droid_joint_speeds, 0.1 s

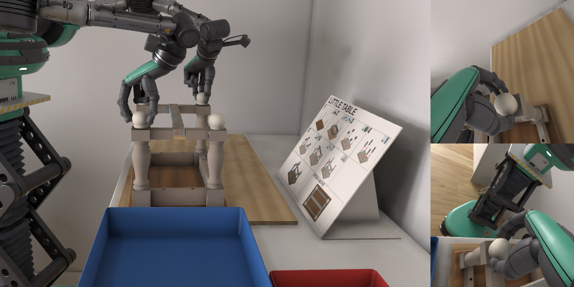R joints 97 22 -100 63 125 -107 -127, 471 -113 251, 1 0 -100, -99 16 -1, 37, tips 15 20 124, 24 72 125, 7 72 125, -10 40 66, -21 39 60. L joints 107 21 -120 64 104 -110 163, 523 225 250, -1 -1 -100, 60 -80 1, 37, tips 15 -20 124, 24 -72 125, 6 -72 125, -10 -40 66, -21 -40 59. Torso joints 323. Base. Camera 855 -970 459, -22 94 -27, 97 24 4

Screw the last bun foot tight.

[-0.02, 0.13, 0.06, 0.09, 0.09, 0.17, 0.39, 0.64, 0.000, -0.019, 0.000, 0.000, -0.013, 0.000, 0.000, 0.000, 0.000, 0.000, 0.000, 0.000, 0.000, 0.000, 0.000, 0.09, 0.11, -0.01, 0.33, -0.20, 0.13, -0.23, 0.68, 0.000, 0.014, 0.000, 0.000, 0.000, 0.000, 0.000, 0.015, 0.000, 0.000, 0.000, 0.000, 0.000, 0.000, 0.000, 0.000, 0.000, 0.000, 0.00]
